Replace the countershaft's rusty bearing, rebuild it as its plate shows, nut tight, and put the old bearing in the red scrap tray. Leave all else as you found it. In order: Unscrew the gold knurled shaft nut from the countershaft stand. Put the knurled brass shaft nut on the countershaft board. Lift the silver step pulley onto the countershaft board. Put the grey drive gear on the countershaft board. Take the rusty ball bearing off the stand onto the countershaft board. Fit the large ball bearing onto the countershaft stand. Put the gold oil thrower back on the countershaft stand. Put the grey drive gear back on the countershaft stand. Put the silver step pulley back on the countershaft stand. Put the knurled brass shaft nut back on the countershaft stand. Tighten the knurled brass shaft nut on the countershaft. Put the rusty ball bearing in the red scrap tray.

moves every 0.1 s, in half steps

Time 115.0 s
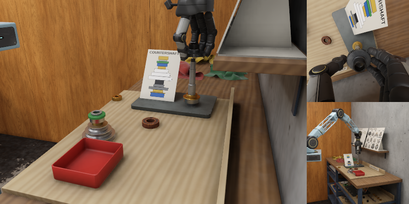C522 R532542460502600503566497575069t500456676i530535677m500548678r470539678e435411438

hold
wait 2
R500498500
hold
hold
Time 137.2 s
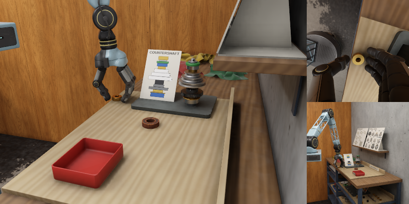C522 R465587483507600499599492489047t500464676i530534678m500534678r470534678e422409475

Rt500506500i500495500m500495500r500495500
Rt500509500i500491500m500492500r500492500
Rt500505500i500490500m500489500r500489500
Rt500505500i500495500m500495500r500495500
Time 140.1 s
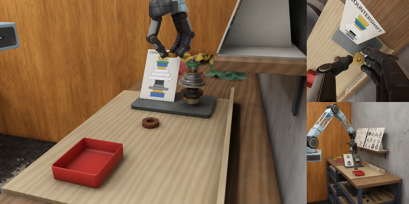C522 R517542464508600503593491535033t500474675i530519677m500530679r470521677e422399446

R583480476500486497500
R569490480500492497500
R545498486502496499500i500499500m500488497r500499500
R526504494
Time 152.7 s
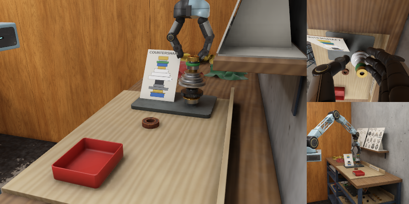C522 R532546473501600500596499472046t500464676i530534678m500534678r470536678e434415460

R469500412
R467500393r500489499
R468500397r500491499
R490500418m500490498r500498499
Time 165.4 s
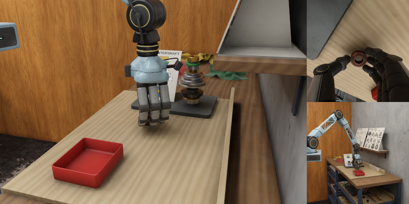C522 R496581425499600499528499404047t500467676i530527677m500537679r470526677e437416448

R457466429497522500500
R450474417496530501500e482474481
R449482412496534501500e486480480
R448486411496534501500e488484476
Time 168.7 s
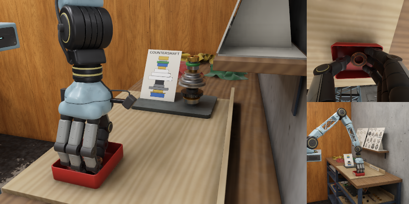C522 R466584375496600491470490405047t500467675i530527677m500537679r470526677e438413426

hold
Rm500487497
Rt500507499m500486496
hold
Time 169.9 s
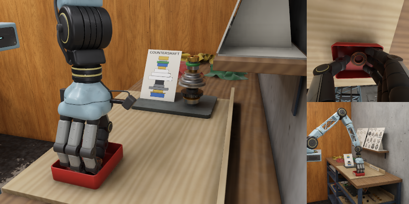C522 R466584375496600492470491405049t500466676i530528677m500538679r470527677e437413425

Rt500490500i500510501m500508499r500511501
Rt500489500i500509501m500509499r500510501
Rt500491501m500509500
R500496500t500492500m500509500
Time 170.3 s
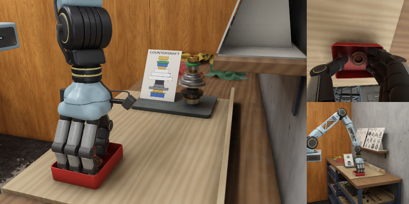C522 R466584375496600492470491405058t500459675i530538678m500540678r470538678e437413425

R500482503t500492500i500502500m500509500r500502500
R500466503m500509500
R500454503t500499501m500500501
R503436503t500504500m500496500
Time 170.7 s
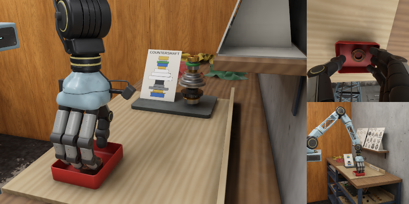C522 R466579375496600492470492405073t500452675i530540678m500549678r470540678e434409427

R504418505t500505500
R501412504t500504500m500495500
R498420501m500495500
R500440500t500503500i500498500m500499500r500498500
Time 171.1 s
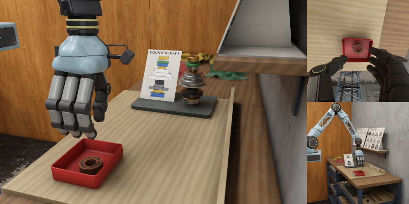C522 R466560376497600493470492405062t500457676i530540678m500542678r470540678e423398434

R502462499t500501500i500501500m500499500r500501500
R502482499i500501500m500498500r500501500
Ri500501500m500498500r500501500
R500502500
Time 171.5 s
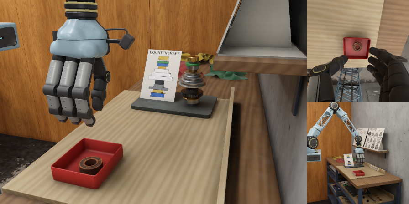C522 R466555376496600493470492405060t500458676i530540678m500541678r470540678e420396435

hold
hold
hold
hold
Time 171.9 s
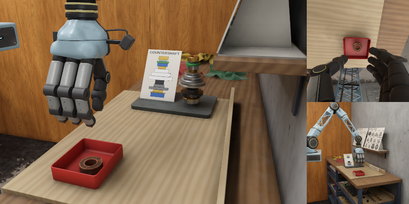C522 R466555376496600493470492405059t500458676i530540678m500540678r470540678e420396435

hold
hold
hold
hold
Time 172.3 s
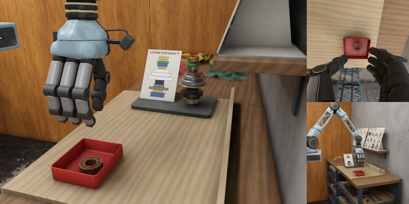C522 R466555376496600493470492405059t500458676i530540678m500540678r470540678e420396435

done
